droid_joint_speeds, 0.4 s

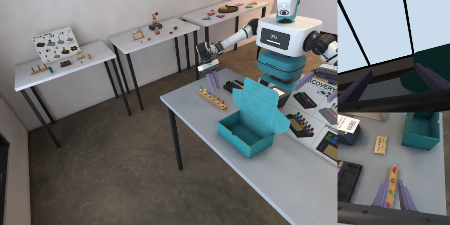R joints 69 15 -43 69 -105 100 -49, 562 -40 119, -2 45 -89, 100 4 0, 26. L joints -7 52 49 131 -120 67 4, 481 472 308, 97 3 -23, 0 -99 -12, 128. Torso joints 341. Base. Camera 1302 870 875, -31 -72 -61, -86 49 -14

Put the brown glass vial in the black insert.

[-0.01, -0.01, -0.01, 0.01, -0.01, -0.01, 0.01, 0.79, 0.00, 0.00, 0.00, 0.00, 0.00, 0.00, 0.00, 0.00, 0.000, 0.000, 0.000, 0.000]
